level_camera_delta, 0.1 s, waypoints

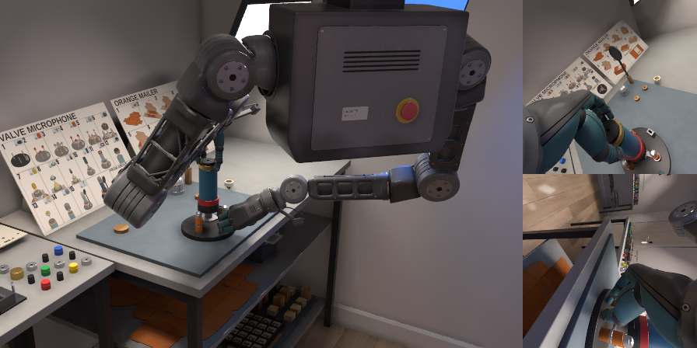R -76 700 1370, -58 62 52, -68 -2 -73, 4, tips 14 32 125, 15 60 126, 6 44 74, -10 40 66. L -124 527 1418, -1 100 0, 65 1 -76, 53, tips 15 -13 124, 24 -81 125, 6 -80 125, -10 -40 66. Base. Camera 738, 1 37 93, 100 -3 0

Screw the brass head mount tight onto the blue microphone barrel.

R505513499499500497501t506499500i501500500m500500499r500500500 L500500499500500500490t500495500i500505500m500505500r500500500 B500500500
